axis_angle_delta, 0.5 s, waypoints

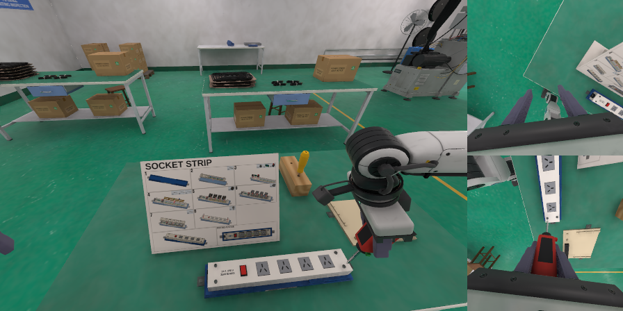R 261 -374 1004, -16 -39 -91, 92 -39 0, 42. L 350 340 1108, 0 0 -100, 51 -86 0, 67. Base. Camera 154 -21 1390, 77 -19 -61, -24 -97 0

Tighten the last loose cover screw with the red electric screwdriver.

right position: -0.1 0.0 -0.5; rotation: 0.01 0.98 -0.21 0.1; gripper: 3.2
left position: 0.0 0.0 0.0; rotation: -0.06 -0.05 -1.00 0.5
